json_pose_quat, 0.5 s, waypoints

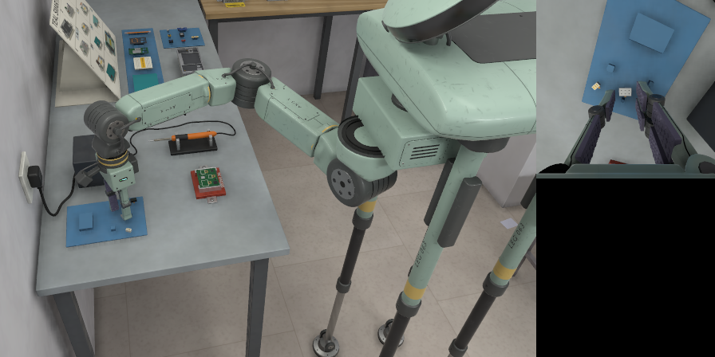R 726 -172 40, 0 0 -100, 36 -93 0, 30. Base. Camera 661 719 921, -23 -70 -67, -97 25 6
{"arm": {"position": [0.726, -0.172, 0.040], "rotation": [0.002, -0.983, -0.183, 0.000], "gripper": 0.030}, "base": [0.000, 0.000, 0.000]}

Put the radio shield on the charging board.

{"arm": {"position": [0.726, -0.172, 0.024], "rotation": [0.001, -0.983, -0.182, -0.002]}}
